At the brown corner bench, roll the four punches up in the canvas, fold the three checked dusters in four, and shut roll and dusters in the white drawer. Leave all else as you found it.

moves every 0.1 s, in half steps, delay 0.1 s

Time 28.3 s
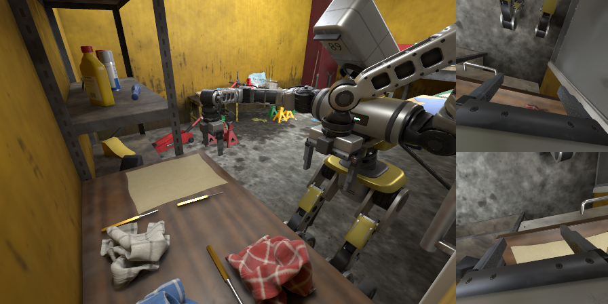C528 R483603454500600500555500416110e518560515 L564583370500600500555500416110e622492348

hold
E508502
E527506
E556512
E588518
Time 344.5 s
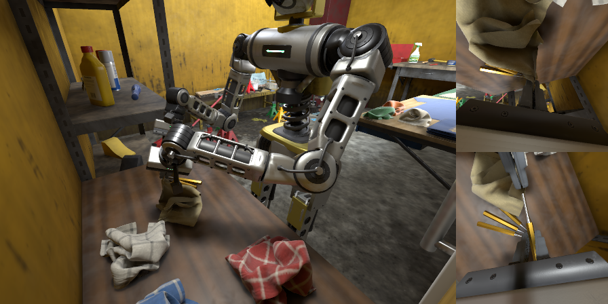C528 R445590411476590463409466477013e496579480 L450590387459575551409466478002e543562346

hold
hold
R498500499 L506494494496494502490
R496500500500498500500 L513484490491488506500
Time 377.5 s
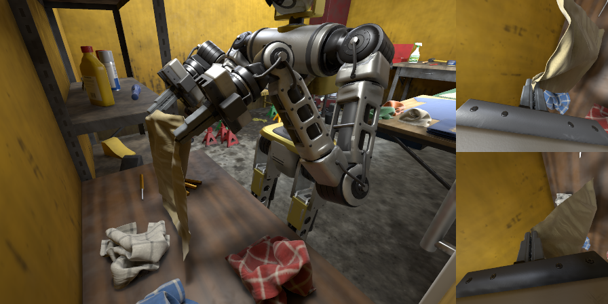C528 R454538373437552442554583515002e470559454 L477538338421552466544585528002e560569345

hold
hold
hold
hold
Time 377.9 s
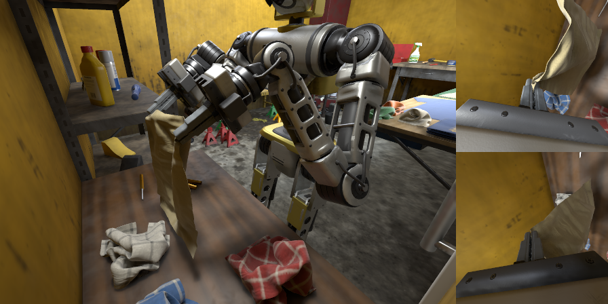C528 R454538373437552442554583515002e470559454 L477538338421552466544585528002e560569345

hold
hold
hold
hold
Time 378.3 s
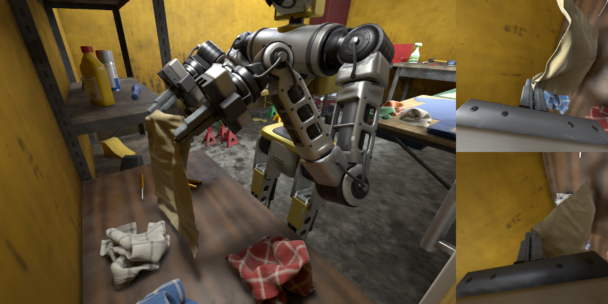C528 R454538373437552442554583515002e470559454 L477538338421552466544585528002e560569345

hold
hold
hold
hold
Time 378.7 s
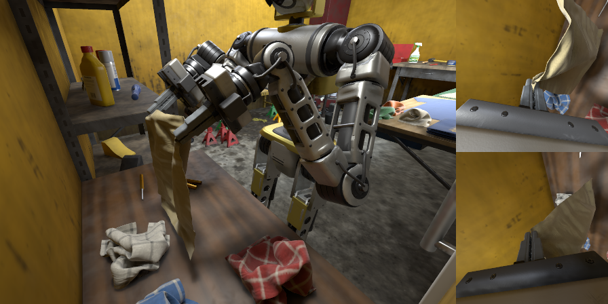C528 R454538373437552442554583515002e470559454 L477538338422552466544585528002e560569345

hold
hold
R500500500500500500505
hold
R500500500500500500495
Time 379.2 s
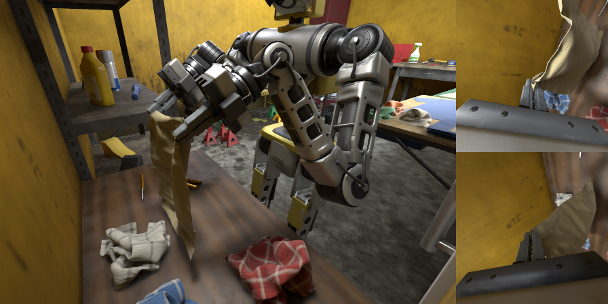C528 R454538373437552442554583515004e470559454 L477538338422552466544585528002e560569345

hold
hold
hold
hold
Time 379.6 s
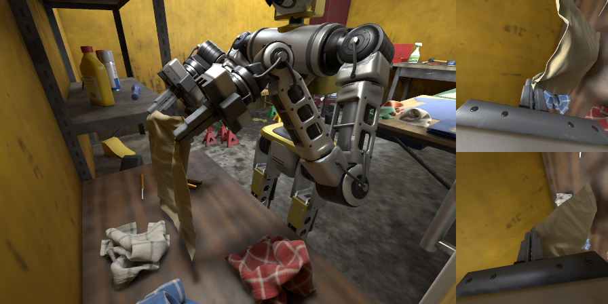C528 R454538373437552442554583515002e470559454 L477538338422552466544585528002e560569345

hold
hold
hold
hold
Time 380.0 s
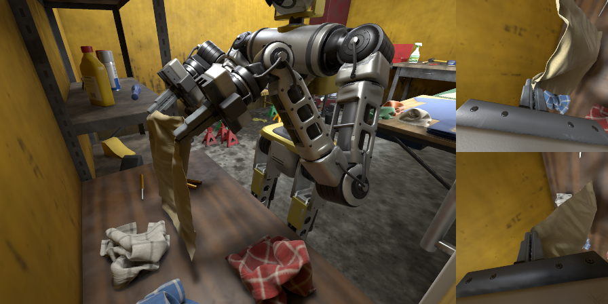C528 R454538373437552442554583515002e470559454 L477538338422552466544585528002e560569345

hold
L501500498
L502500497
L504500493
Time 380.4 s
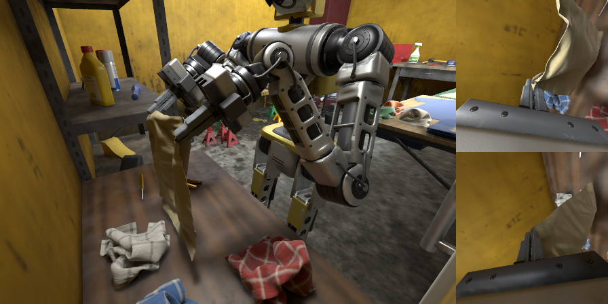C528 R454538373437552442554583515002e470559454 L478538337422552466544585528002e560569345

L505500491
L504500490
L504500490
L505500489e511496490
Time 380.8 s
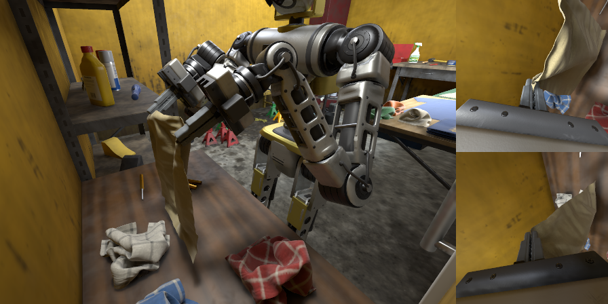C528 R454538373437552442554583515002e470559454 L478538335421552466544585528002e561569344

L506500490
L506500490
R500500500 L504500490
L504500490
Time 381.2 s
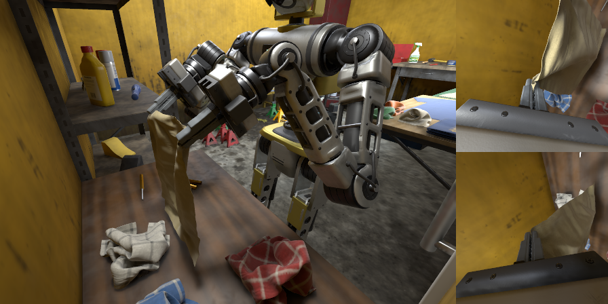C528 R454538373437552442554583515002e470559454 L480538333421552466544585528002e563568343

L506500490
L506500490
L504500490
L504500490
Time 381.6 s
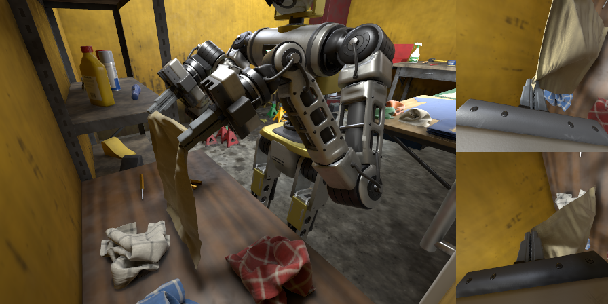C528 R454538373437552442554583515002e470559454 L481538331421552466544585528002e565568342

L506500490
L506500490
L505500489
L505500489
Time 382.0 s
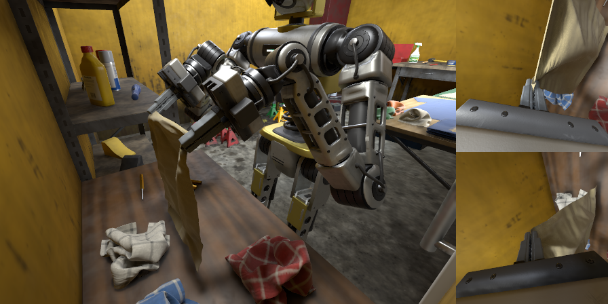C528 R455538373437552442554583515002e470559454 L482538329421552467544585528002e566568342

L506500487
R500500500500500500500 L499500502
hold
hold
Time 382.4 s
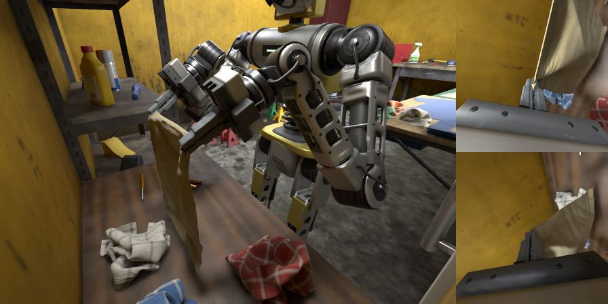C528 R455538372437552442554583515002e470559454 L482538329421552467544585528002e567568341

hold
hold
hold
hold
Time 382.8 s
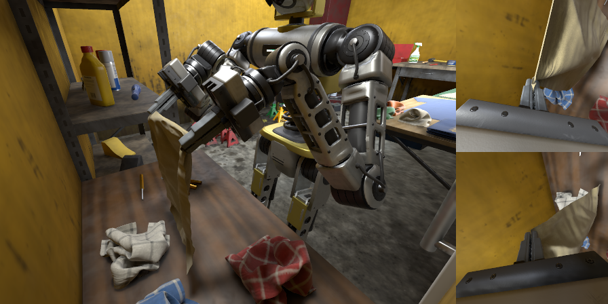C528 R455538373437552442554583515002e470559454 L482538329421552466544585528002e566568342

hold
hold
hold
hold
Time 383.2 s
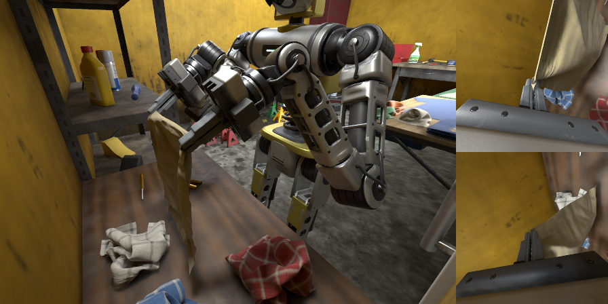C528 R455538373437552442554583515002e470559454 L482538329421552466544585528002e566568342

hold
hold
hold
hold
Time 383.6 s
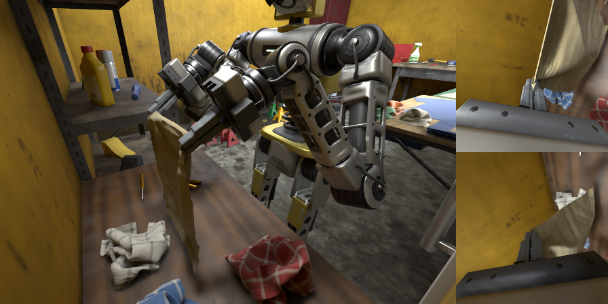C528 R455538373437552442554583515002e470559454 L482538329421552466544585528002e566568342

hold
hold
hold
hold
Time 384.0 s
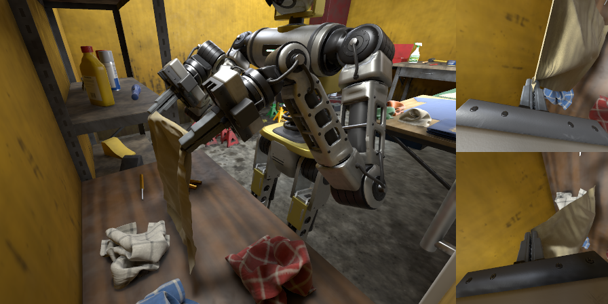C528 R455538373437552442554583515002e470559454 L482538329421552466544585528002e566568342

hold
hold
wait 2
Le493508512
Le481516531
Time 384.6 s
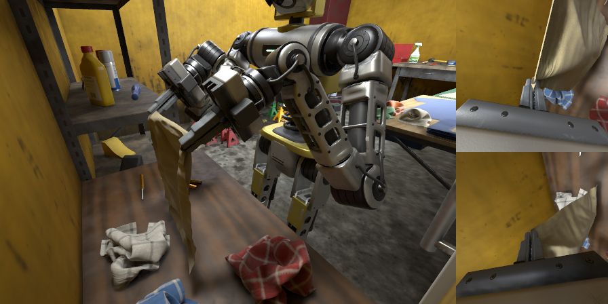C528 R455538373437552442554583515002e470559454 L482538329421552466544585528002e566568342

Le474520543
L501500498e470518545
Le479512530
hold
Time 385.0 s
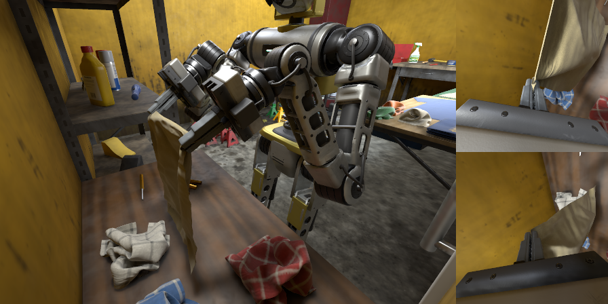C528 R455538373437552442554583515002e470559454 L482538329421552467544585528002e560572351

hold
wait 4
R496500500 L498500499 B499500500
R492500498 L495500497 B497500500
R490500496 L491498492 B495500500
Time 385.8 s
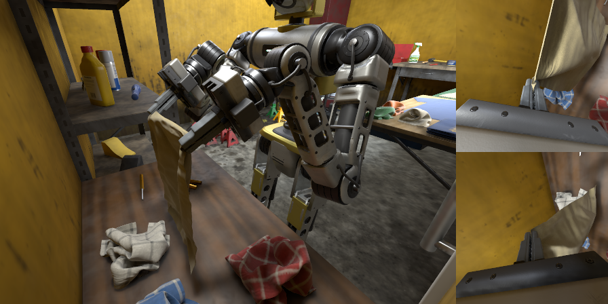C528 R455538372437552442554583515002e470559454 L482538329421552466544585528002e560572351

R487500494 L489498491 B493500500
R482500491 L485500491 B491500500
R480500490 L481500488 B489500500
R477500491 L480498487 B487500500
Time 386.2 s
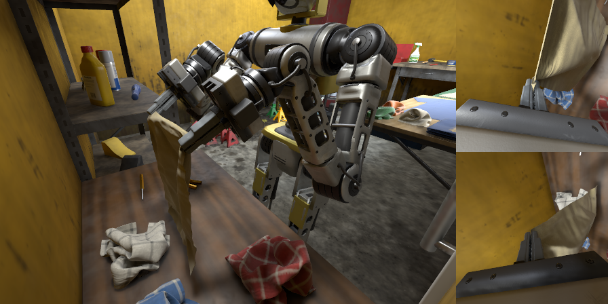C528 R455538372438552442554583515002e472558455 L481538329422552466544585528002e561572352

R474498489 L476498485 B486500500
R473498486 L474498484 B486500500
R472500485 L476498483 B485500500
R472500485 L474500482 B484500500
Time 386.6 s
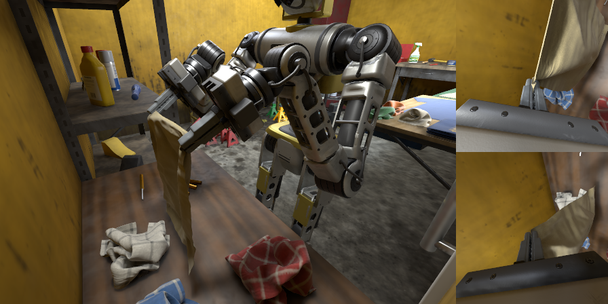C528 R455538372437552442554583515002e477556458 L481538329422552466544585529002e563570355

R472500485 L474498482 B484500500
R472500485 L476498483 B485500500
R472500485 L476500483 B485500500
R473500486 L474500484 B486500500
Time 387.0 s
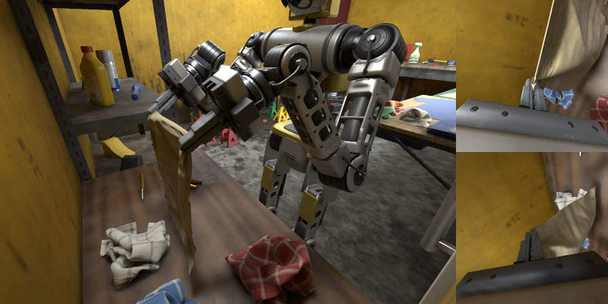C528 R455538372437552442554583515002e481555460 L482538329422552467544585528002e565568357

R477498488 L478498486 B487500500
R477500491 L481498486 B488500500
R480500490 L482500487 B490500500
R484500492 L485498491 B492500500
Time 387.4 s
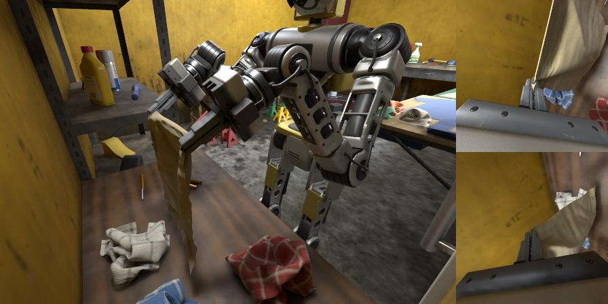C528 R455538373438552442554583515002e486553462 L482538329421552467544585528002e568566360

R485500493 L489500491 B494500500
R490500496 L493500493 B495500500
R494500499
hold
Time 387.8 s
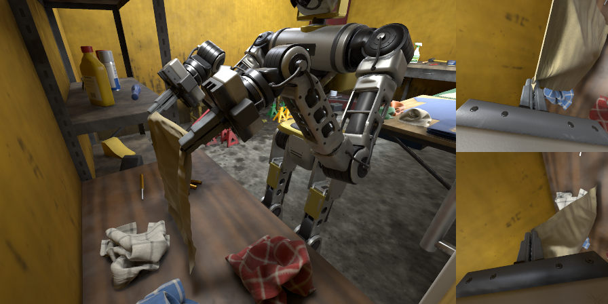C528 R455538373437552442554583515002e487552463 L482538329421552467544585528002e568566360

hold
hold
hold
R500500500 L500500500
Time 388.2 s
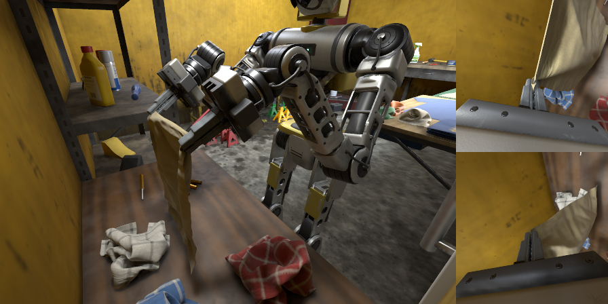C528 R455538372437552442554583515002e487552463 L482538329421552467544585528002e568566360

hold
hold
hold
hold
hold
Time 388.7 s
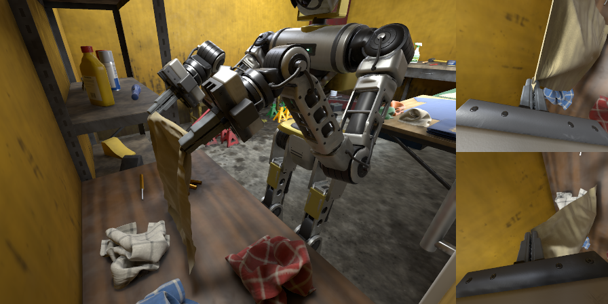C528 R455538372437552442554583515002e487552463 L481538329421552466544585528002e568566360

hold
hold
R488512504504498500500 L490512505501498498500
R474526508509498501500 L475524513500496496500
R466540514515498502500 L469538521502496492500
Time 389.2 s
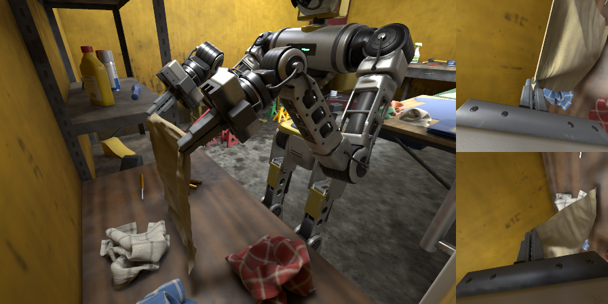C528 R452540373438553443554582518002e487552464 L479541330423553465545584529002e567566362

R468550518517498503500 L470548526504494490500
R485552517517498499500 L486550522505494489500
R505550515516498493500 L506548518506498487500
R530544521513498490500 L529546522508500486500
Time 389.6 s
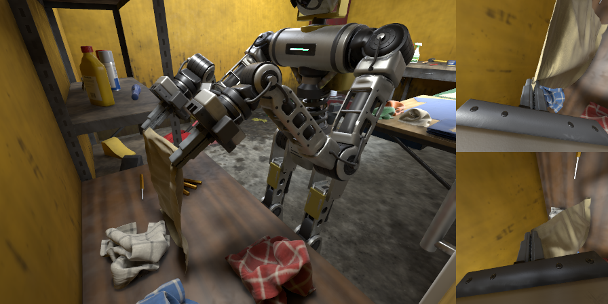C528 R449551377439561449554579529002e486553467 L476551335429561465551579534002e566568366

R548544529510498487500 L545544530509500485500
R555544536509500485500 L555542536509500485500
R555544536509500485500 L557544537509502485500e538520511
R552544534511500486500 L553546533509502485500e536518510
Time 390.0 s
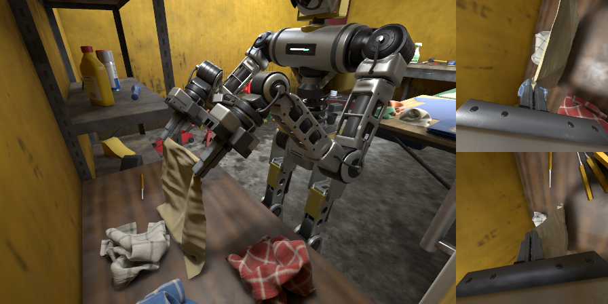C528 R460561384446570454562570535002e489559472 L487561342436570469559571539002e573572370

R548546529511500486500 L548546529509500485500e532516513
R546546528509498485500 L545546530509500485500
R545546530509498485500 L543548529509502485500
R545548530509500485500 L543548529509502485500
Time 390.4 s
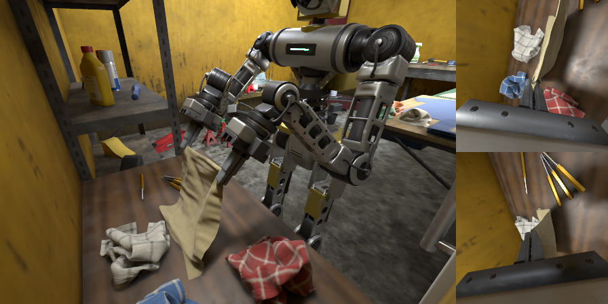C528 R469570390454578458568562540002e492562475 L496570348443578474566562542002e579575372

R544548527511500486500 L546548528509500485500
R543548529511498486500 L545548530509500485500
R543548529509498485500 L543548529509502485500
R543550526509500485500 L542550528512502484500
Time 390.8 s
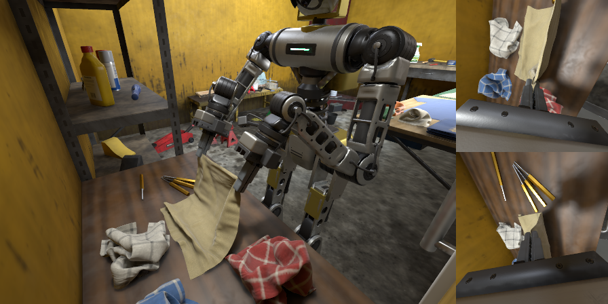C528 R480582397464586465574549545002e497568480 L507582355453586481573550546002e588579378

R543550526509500485500 L543550526512500484500
R540552527509498485500 L541552525509500485500e535506512
R540554527512498484500 L540552527510500483500
R538554526513498482500 L538554526512502481500
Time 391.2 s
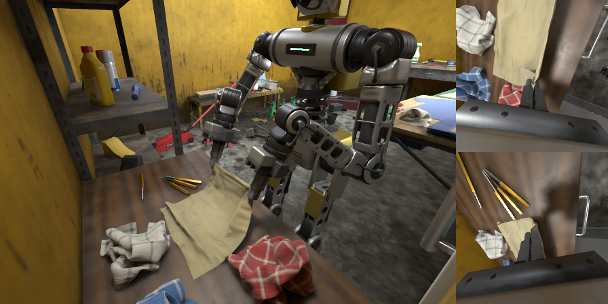C528 R488592402474592470578538549002e501571484 L515592360462592488578539549002e594580380

R537554523512500481500 L536556525510502483500
R536558522512500481500 L536558522512502481500
R534556521512498481500 L534556521512500481500
R526546518509498485500 L527546517510500483500
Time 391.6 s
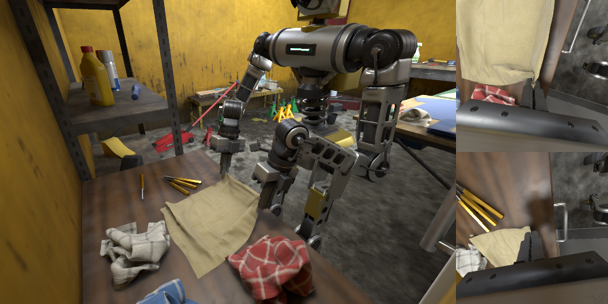C528 R497606408489597480583520552002e506574488 L524606366477597497583521551002e600581385

R518532513507500488500 L518532513507500488500
R510518506504500493500 L509516508504500493500
L503506502
hold
